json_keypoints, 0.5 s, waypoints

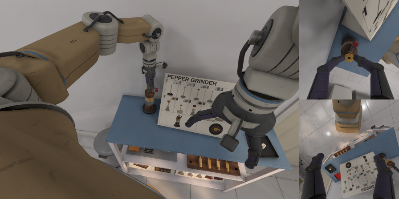R 283 29 406, 0 0 -100, 0 100 0, 126, tips 0 -74 146, 0 74 147. L 482 411 191, 0 0 -100, -53 -85 0, 19, tips 0 18 145, 0 -17 146. Base. Head 41 49. Camera 75 55 717, 49 43 -76, 66 -75 0
{"right": {"points": [283.3, 29.7, 526.1, 283.0, -43.6, 406.2, 283.0, 102.5, 405.9], "thumb": [0.0, -74.4, 146.1], "index": [0.0, 73.6, 146.7]}, "left": {"points": [481.5, 411.1, 310.6, 471.4, 394.1, 190.7, 491.9, 427.2, 190.6], "thumb": [0.0, 18.2, 145.4], "index": [0.0, -17.3, 146.1]}, "base": [0.0, 0.0, 0.000], "head": [0.718, 0.856]}

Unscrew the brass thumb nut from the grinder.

{"right": {"points": [283.3, 29.4, 526.1, 283.0, -43.7, 406.2, 283.1, 102.4, 406.1]}, "left": {"points": [482.4, 410.8, 315.0, 461.7, 399.0, 195.0, 503.4, 421.5, 195.0], "thumb": [0.0, 22.0, 145.5], "index": [0.0, -21.2, 146.1]}}
